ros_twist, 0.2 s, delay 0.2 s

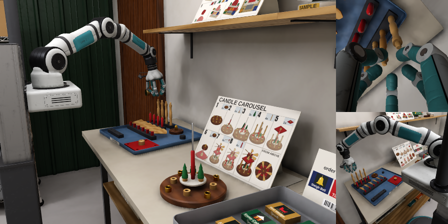R 695 387 202, 18 -5 -98, 96 -21 19, 30, tips 0 -23 147, 22 -7 146, 14 18 146, -14 18 146, -22 -7 146. Base. Camera -14 -1367 506, 39 89 -22, 91 -41 -2

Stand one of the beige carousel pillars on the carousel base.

twist: {linear: {x: 0.002, y: 0.005, z: -0.008}, angular: {x: -0.02, y: 0.01, z: 0.01}}
gripper: {position: 0.030}
thumb: {thumb_x: 0.000, thumb_y: 0.000, thumb_z: 0.000}
index: {index_x: 0.000, index_y: 0.000, index_z: 0.000}
middle: {middle_x: 0.000, middle_y: 0.000, middle_z: 0.000}
ring: {ring_x: 0.000, ring_y: 0.000, ring_z: 0.000}
little: {little_x: 0.000, little_y: 0.000, little_z: 0.000}
cmd_vel: {linear: {x: 0.000, y: 0.000}, angular: {z: 0.00}}
